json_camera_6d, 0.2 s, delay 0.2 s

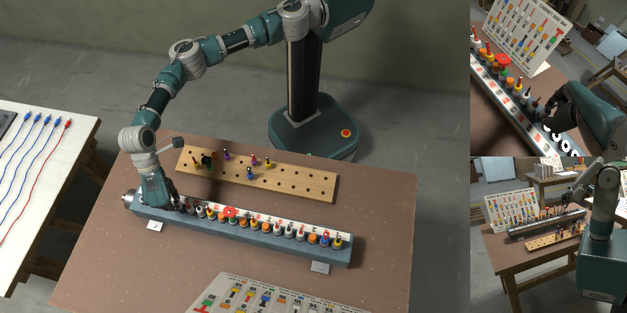R -165 130 1033, 30 43 85, 7 88 -47, 6, tips 15 31 124, 16 60 125, 7 45 62, -10 43 56, -22 41 51. Base. Camera 1874, -13 -47 -87
{"arm": {"position": [-0.165, 0.130, 1.033], "rotation": [0.950, -0.203, -0.236, 0.070, 0.878, -0.473], "gripper": 0.006, "thumb": [0.015, 0.031, 0.124], "index": [0.016, 0.060, 0.125], "middle": [0.007, 0.045, 0.062], "ring": [-0.010, 0.043, 0.056], "little": [-0.022, 0.041, 0.051]}, "base": [0.000, 0.000, 0.000]}

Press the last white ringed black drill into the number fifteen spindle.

{"arm": {"position": [-0.167, 0.129, 1.034], "rotation": [0.950, -0.203, -0.236, 0.070, 0.878, -0.474], "gripper": 0.000, "thumb": [0.019, 0.059, 0.113], "index": [0.020, 0.034, 0.113], "middle": [0.007, 0.045, 0.062], "ring": [-0.010, 0.043, 0.055], "little": [-0.021, 0.041, 0.051]}, "base": [0.000, 0.000, 0.000]}
